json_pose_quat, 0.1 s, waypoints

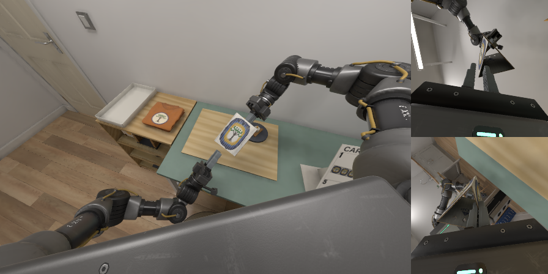R 460 -259 232, -42 72 -55, -11 -65 -76, 1. L 373 -119 195, 45 -71 55, 72 -8 -69, 18. Base. Camera 121 -16 688, 57 -12 -81, -21 -98 0
{"right": {"position": [0.460, -0.259, 0.232], "rotation": [0.418, -0.880, -0.043, 0.219], "gripper": 0.001}, "left": {"position": [0.373, -0.119, 0.195], "rotation": [0.482, 0.008, 0.476, -0.736], "gripper": 0.018}, "base": [0.000, 0.000, 0.000]}

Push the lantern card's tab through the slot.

{"right": {"position": [0.471, -0.277, 0.221], "rotation": [0.379, -0.902, -0.099, 0.179], "gripper": 0.000}, "left": {"position": [0.370, -0.118, 0.191], "rotation": [0.481, 0.007, 0.477, -0.736]}}
